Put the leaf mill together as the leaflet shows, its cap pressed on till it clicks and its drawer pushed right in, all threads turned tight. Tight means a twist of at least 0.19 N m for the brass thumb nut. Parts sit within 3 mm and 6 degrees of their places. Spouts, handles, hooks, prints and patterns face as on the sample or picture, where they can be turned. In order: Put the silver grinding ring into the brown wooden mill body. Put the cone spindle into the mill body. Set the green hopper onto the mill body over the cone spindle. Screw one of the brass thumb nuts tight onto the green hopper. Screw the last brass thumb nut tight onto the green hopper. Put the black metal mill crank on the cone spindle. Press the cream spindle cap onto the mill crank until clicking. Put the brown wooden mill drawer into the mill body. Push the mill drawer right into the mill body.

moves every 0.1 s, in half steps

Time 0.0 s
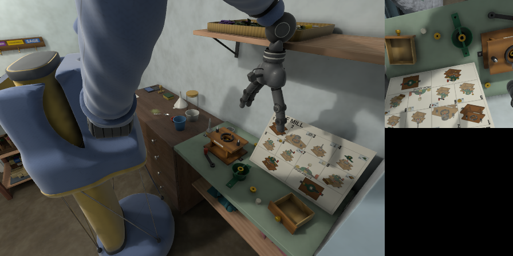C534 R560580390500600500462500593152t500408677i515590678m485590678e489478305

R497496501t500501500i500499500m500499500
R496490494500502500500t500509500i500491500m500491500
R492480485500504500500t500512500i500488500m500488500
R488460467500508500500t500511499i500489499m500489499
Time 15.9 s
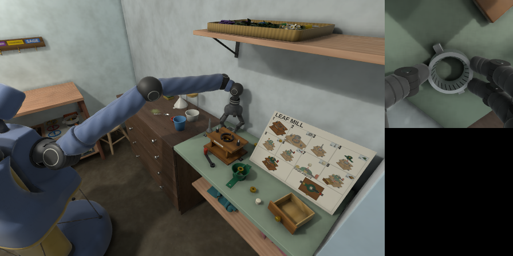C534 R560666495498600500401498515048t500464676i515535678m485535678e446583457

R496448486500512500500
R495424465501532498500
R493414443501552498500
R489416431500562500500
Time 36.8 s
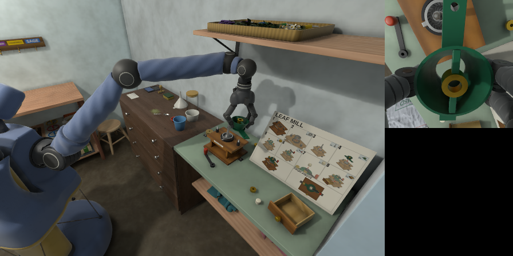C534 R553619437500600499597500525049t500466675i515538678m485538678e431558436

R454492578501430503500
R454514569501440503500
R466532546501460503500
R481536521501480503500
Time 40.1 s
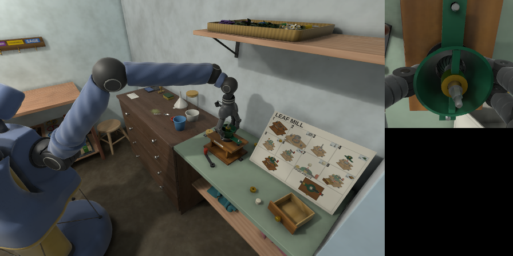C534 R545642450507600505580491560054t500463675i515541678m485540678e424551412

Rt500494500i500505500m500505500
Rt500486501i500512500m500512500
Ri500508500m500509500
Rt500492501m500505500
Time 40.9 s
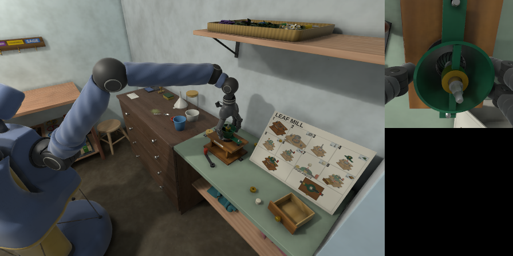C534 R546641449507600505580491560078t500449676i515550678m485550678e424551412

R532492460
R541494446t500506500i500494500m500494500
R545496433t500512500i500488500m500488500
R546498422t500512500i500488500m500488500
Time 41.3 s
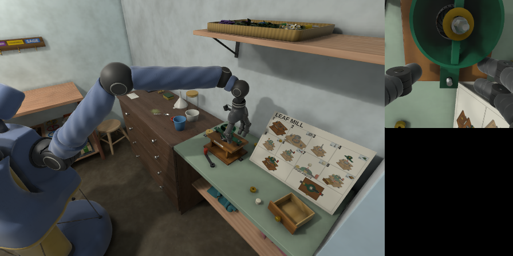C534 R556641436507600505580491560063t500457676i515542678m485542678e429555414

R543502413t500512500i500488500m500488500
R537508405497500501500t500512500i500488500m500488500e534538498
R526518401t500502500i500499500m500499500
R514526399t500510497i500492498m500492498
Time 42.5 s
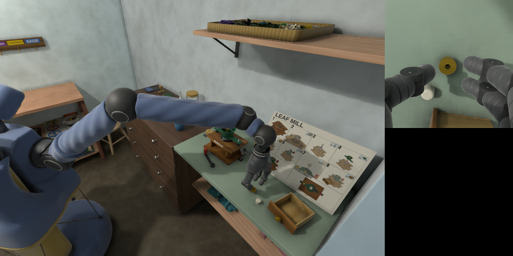C534 R564661378505600504580493560034t500471676i515527678m485528678e438570392

R497518495
hold
hold
hold
hold
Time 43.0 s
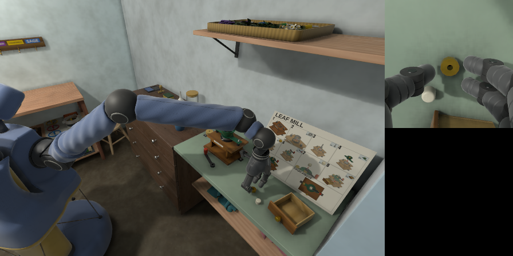C534 R564663378506600504580493560034t500471676i515527678m485528678e438571390

hold
hold
R497498501
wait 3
R498500499i500499500
R498506499t500505499i500496499m500496499
R498514499t500502500i500498500m500497500
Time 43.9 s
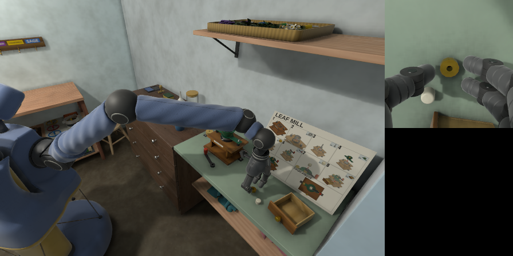C534 R564664378506600504580493560033t500471676i515527678m485528678e438571390

R496518501t500505499i500495499m500495499
R496514501t500499500i500501500m500501500
R498506499t500499501i500501500m500501500
R498502499500500500500m500501501
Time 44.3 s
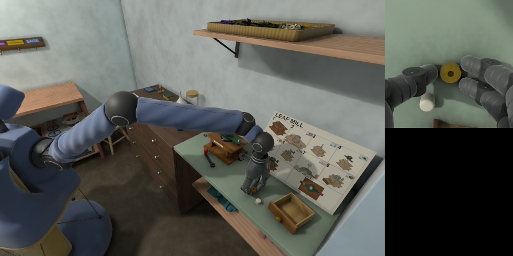C534 R564668378506600504580493560028t500474676i515525678m485525678e438572389

hold
hold
Rt500503501i500497501m500496500
Rt500504501i500496501m500494500
Rt500505500i500495500
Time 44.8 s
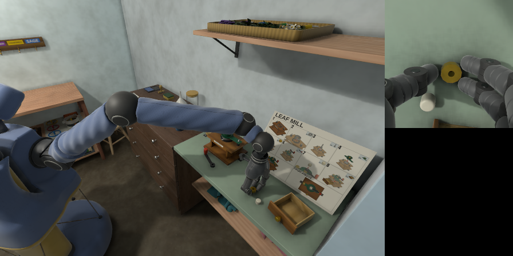C534 R564668378505600504580494560024t500476677i515523678m485522678e439572389

Rt500506500i500494500m500494500
Rt500506500i500494500m500494500
Rt500501500i500494500m500499500
Rt500507497i500495498m500494498
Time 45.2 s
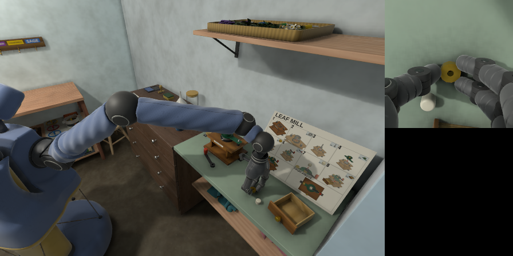C534 R564667378505600504580494560017t500479678i515518679m485519679e439572389

Rt500519492i500487494m500485494
Rt500530485i500479490m500477490
Rt500532483i500477489m500475489
Rt500531484i500476489
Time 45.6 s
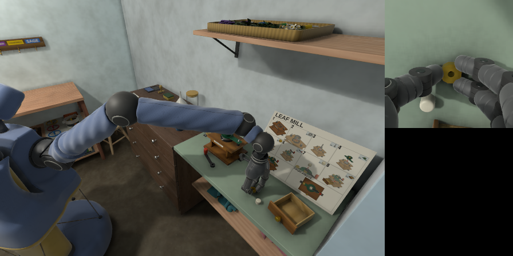C534 R564668378505600504580494560012t500482676i515516678m485517678e439572389

hold
hold
R496476505
R495456515
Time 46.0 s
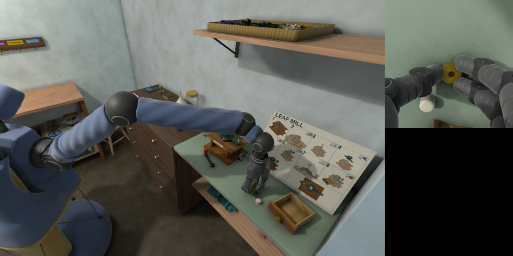C534 R564667378505600504580493560012t500482676i515516678m485517678e438572389

R492440544e499484542
R488440576
R487442592
R486444596
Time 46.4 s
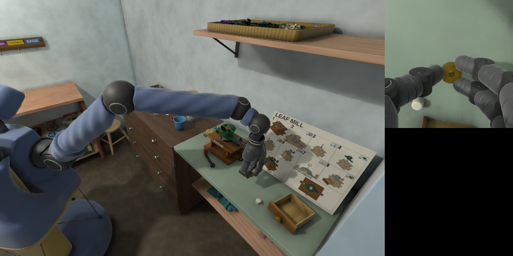C534 R562655392506600503580493560012t500482676i515516678m485517678e435565398

R488446595
R488444595
R486444594
R486444596
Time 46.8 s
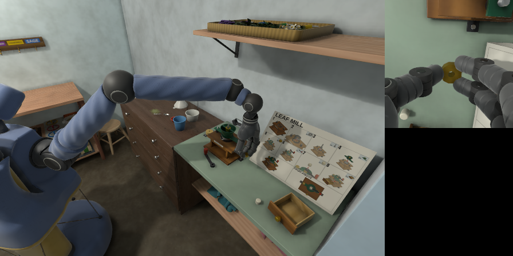C534 R560643413506600503580493560012t500482676i515516678m485517678e432559409

R483450598
R484460596503500499500
R487480567
R492500539
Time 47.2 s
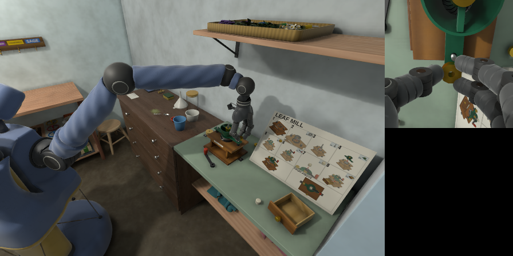C534 R557636432507600503580493560012t500482676i515516678m485517678e430556418

R495508515
R497502503
hold
hold
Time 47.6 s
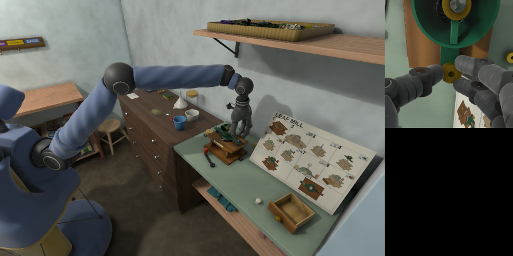C534 R557637435506600504580493560012t500482676i515516678m485517678e430556418

hold
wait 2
R497496495
hold
hold
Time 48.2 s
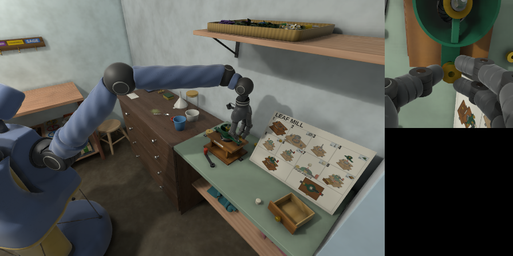C534 R557637434506600504580492560012t500482676i515516678m485517678e430556417

Rt500529486m500475489
hold
R498500499
R498504499501500498500
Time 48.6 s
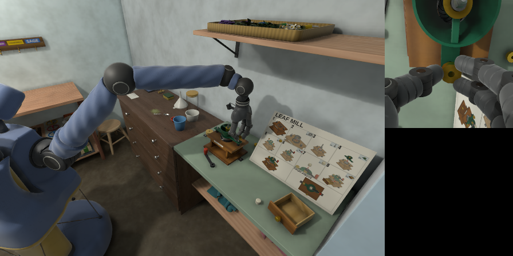C534 R557637434506600504580492560012t500482676i515516678m485517678e430556417

R496508499
R496508499e507506498
R496508499
R496506499
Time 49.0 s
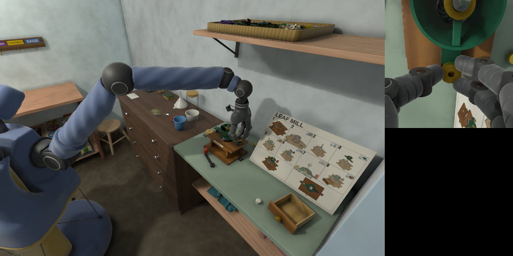C534 R557640434507600504580492560012t500482676i515516678m485517678e430556416

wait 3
Rt500515494i500487495m500487495
Rt500500501i500499500m500499500
Rt500499500i500501500m500501500
Rt500498500i500502500m500502500
Rt500497499i500503499m500503499
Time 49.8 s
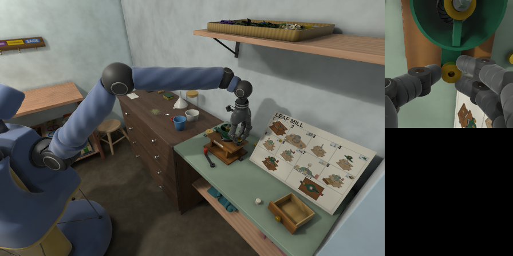C534 R557640434507600504580492560017t500480676i515519678m485519678e430556415

Rt500496500i500504500m500503500
Rt500497500m500503500
Rt500499500m500503500
R508498496
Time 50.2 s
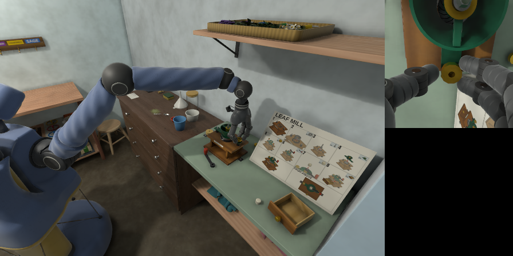C534 R557640434507600504580492560024t500476676i515522678m485522678e430556415

R526498492499500504500i500501500
R526500498498500506500t500499500
R504500514i500501500
R483496526
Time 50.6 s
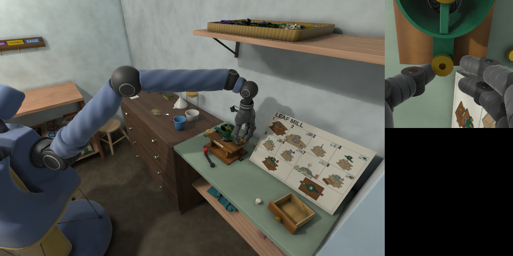C534 R561641434504600503580495560029t500471677i515523678m485524678e434560421

R480496536t500505499
R477498524t500507499
R471498499t500509498
R474496477t500508498
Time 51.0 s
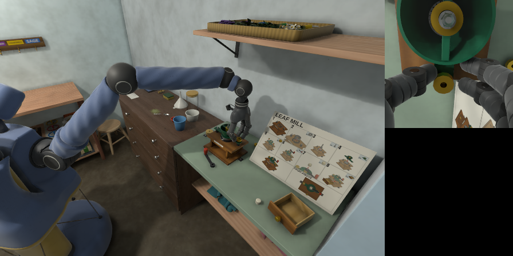C534 R556641438504600503580495560025t500475677i515523678m485524678e431557419

R488494465t500502499
R506496462t500498501
R520498464t500497501m500493499
R525498481m500494499
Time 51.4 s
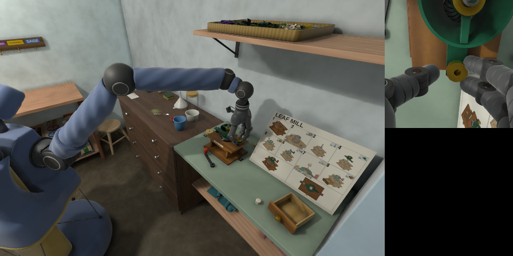C534 R557641432505600504580494560028t500476676i515529679m485525678e431557417

R528498505i500494499m500498500
R519496521i500494499
R497496528i500498499m500501500
R482496530
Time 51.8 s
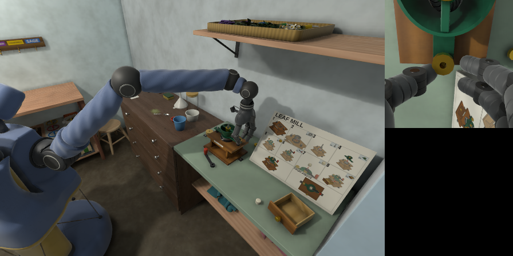C534 R561641434504600503580495560028t500473677i515523678m485523678e434560421

R480496536i500501500
R477498524t500506499
R470498501t500508498
R473496474t500507498
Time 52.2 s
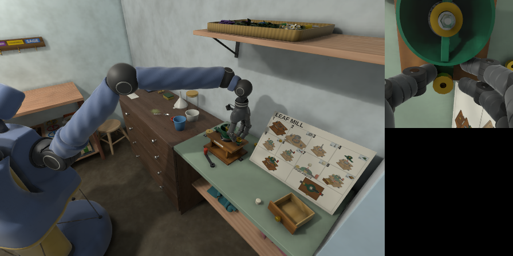C534 R556641438504600503580495560026t500475677i515523678m485524678e431557419

R490494461t500501499
R508496463t500499500
R519498468m500494498
R527498481t500499501m500494499
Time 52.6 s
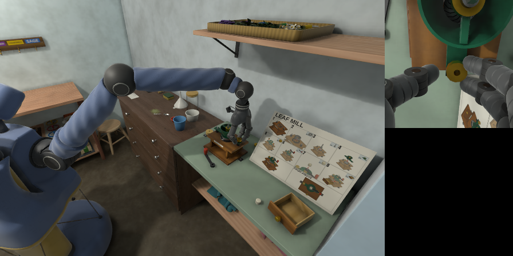C534 R556641433504600504580494560027t500476676i515526679m485526679e431557416

R528498503i500495499m500498500
R519498521t500499500i500494499
R497496528i500498500m500501500
R482494530
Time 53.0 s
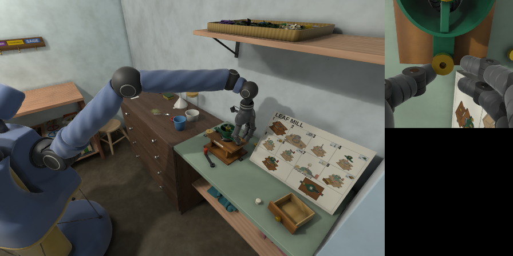C534 R561641434504600503580495560029t500472677i515523678m485523678e434560421

R478496535
R477498524t500506499
R471498499t500507499
R473496474t500507499
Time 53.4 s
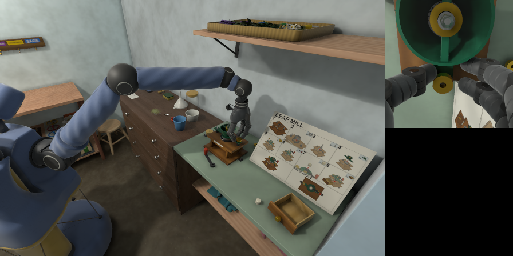C534 R556641438504600503580495560027t500474677i515523678m485523678e431557419

R490494461t500502500
R508496463t500499500
R519498466m500494498
R527498481m500494499
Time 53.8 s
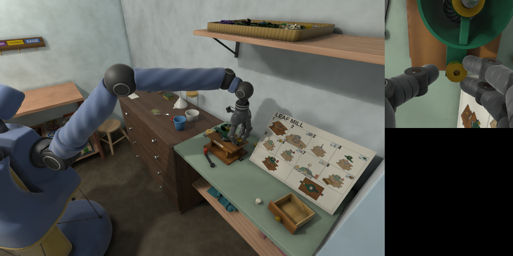C534 R557641432504600504580494560028t500476677i515528679m485525678e431558416

R529498501m500498500
R519498521i500494498
R497496528i500498499m500501500
R482494530e497496510
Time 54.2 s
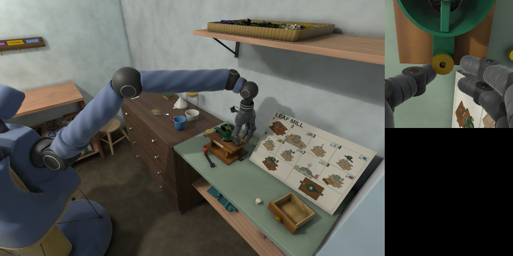C534 R561641434504600503580495560029t500472677i515523678m485523678e435561421

R480496536i500501500
R477498524t500506498
R471498499t500508498
R473496474t500507498
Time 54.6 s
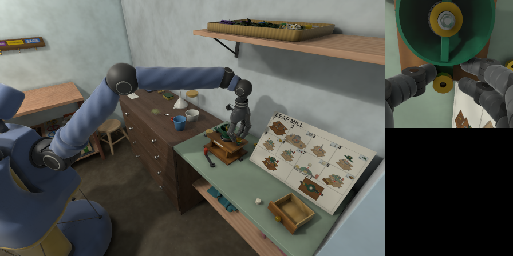C534 R556641438504600503580495560026t500475676i515524678m485524678e431557419

R489494463t500502500
R500496468t500499500
R501498484m500493498
Rm500492498
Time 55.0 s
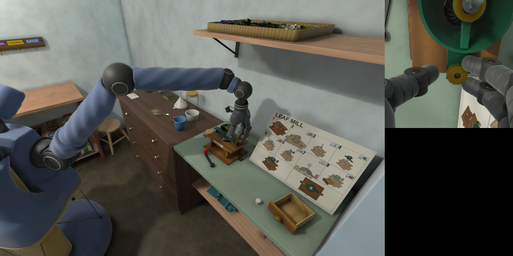C534 R555641433505600504580494560028t500476676i515526678m485529679e430556416

Rt500499501i500497500
Rm500492498
Rm500491498
Ri500495499
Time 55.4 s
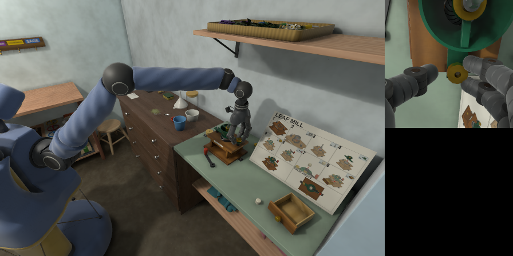C534 R555641433505600504580494560029t500475677i515527679m485527679e430556416

Ri500494499m500491498
R495498496m500491498
R501498490i500493498m500490497
R513498479
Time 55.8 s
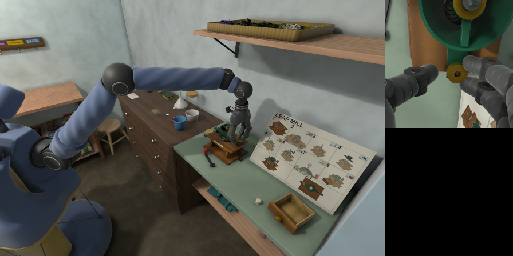C534 R555641433505600504580494560029t500475677i515526679m485526679e430556416

R525498483i500492498m500491497
R528498503i500490498m500499500
R519498521i500490498m500505502
R497498528i500496499m500506502
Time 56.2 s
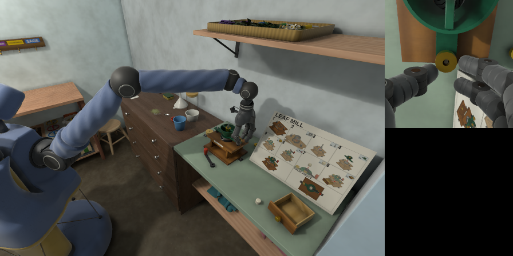C534 R561641433504600504580494560022t500475677i515520677m485519677e434561421

R482496530i500503500m500505501
R480496536t500503499
R477498524t500506498i500504501
R471498499t500507498
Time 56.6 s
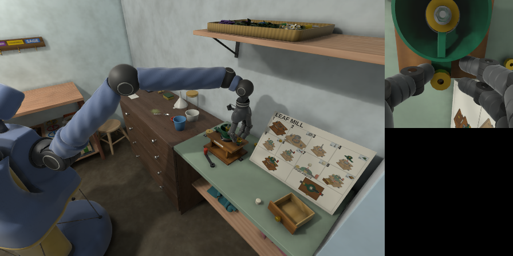C534 R557641439505600503580495560029t500472678i515522678m485523678e432558421

R473496472t500506498
R490494461t500501500
R508496463t500499500
R519498466m500493498
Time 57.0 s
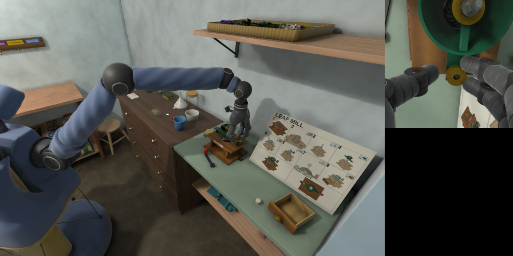C534 R555641434505600504580494560027t500476676i515523678m485529679e430557416

R528498480
R531500502
R519500519i500495498m500500501
R497496528i500498499
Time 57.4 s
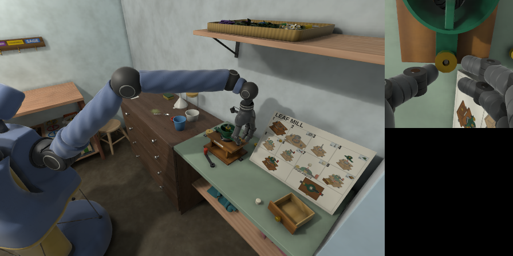C534 R561642433504600504580495560026t500475676i515524678m485523678e435561420

R482492530m500501500
R478494537t500502500
R474496527
R467498504t500507499
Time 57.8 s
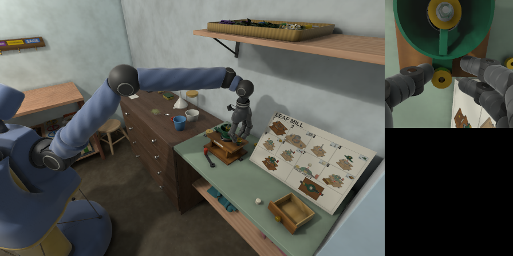C534 R557641438505600503580494560030t500471677i515523678m485524678e432558420

R472498476t500506498
R491494461t500501499
R510496461t500499500
R522500463m500493499
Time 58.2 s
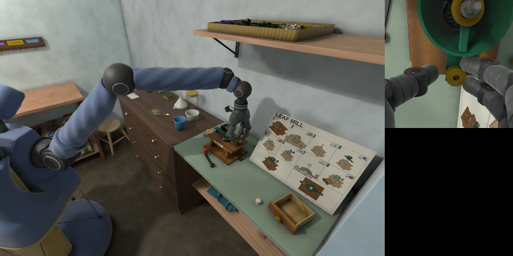C534 R555641433505600504580494560028t500476676i515524678m485528679e431557416

R527498481m500493499
R533498496i500499500m500497499
R520500515m500499500
R497496528m500501500e506506521
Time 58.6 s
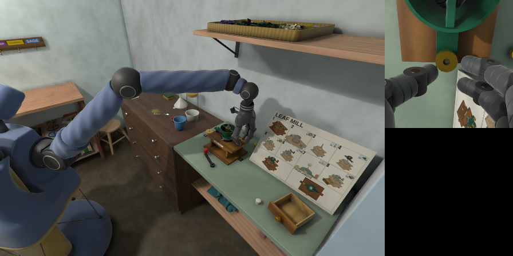C534 R561642433504600504580495560026t500475676i515524678m485522678e435561420

R479490520501492498500
R472492503503478497500
R480496491504466495500t500504499
R491498489504460495500
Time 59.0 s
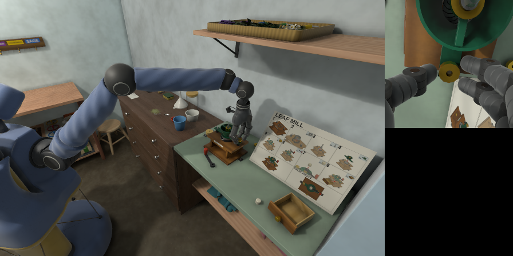C534 R557641434506600505570492571027t500474677i515524678m485523678e430557416

R496498494503468497500t500501500
R497498497503484499500
Rt500499500
hold
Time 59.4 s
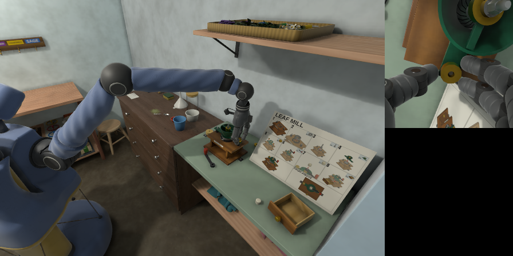C534 R557641434506600508559490580026t500475676i515524678m485523678e429556414

hold
Rt500502500i500499500m500499500
Rt500507498i500495499m500495499
Rt500505500i500496500m500496500
Rt500504500i500496500m500496500
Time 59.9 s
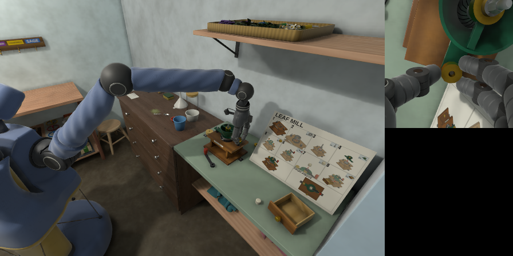C534 R557641434506600508559490580018t500480676i515521677m485520677e429556414

Rt500499501i500496501m500496501
Rt500498500i500501500m500499500
Rt500511496i500492497m500492497
Rt500523490i500483493m500483493
Rt500524489i500481492m500482492
